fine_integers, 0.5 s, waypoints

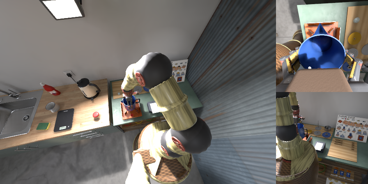R 421 227 1054, 0 0 -100, 100 10 0, 119. Base. Camera 44 188 1899, 50 -6 -87, -11 -99 0
42130,22745,105448,-21080,-23259,-28,11891,0,0,0

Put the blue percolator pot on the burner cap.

42209,22777,104990,-21098,-23313,11,13200,39,29,0
